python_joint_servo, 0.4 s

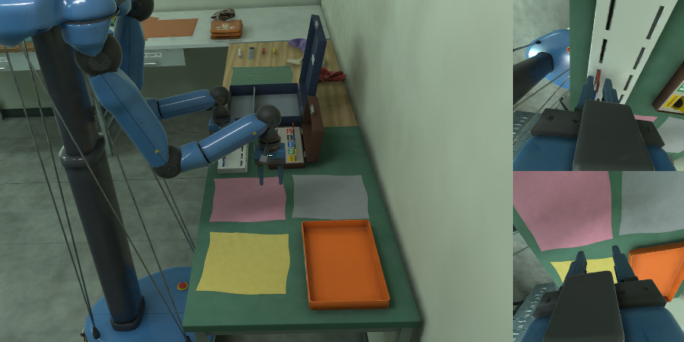R joints -18 13 98 0 -111 -72, 489 -79 142, 0 0 -100, 100 1 0, 50. L joints 10 -19 117 0 -97 80, 311 256 55, 0 0 -100, 100 0 0, 20. Torso joints 805. Base. Camera 505 -1400 1070, -4 83 -56, 100 1 -5
right.servo_j([-0.321, 0.234, 1.706, 0.004, -1.935, -1.256])
right.gripper.move(0.050)
left.servo_j([0.170, -0.339, 2.037, -0.003, -1.697, 1.400])
left.gripper.move(0.020)
torso.move(0.805)
base.move(0.000, 0.000, 0.000)

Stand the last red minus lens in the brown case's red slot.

left.servo_j([0.170, -0.338, 2.025, -0.004, -1.685, 1.399])
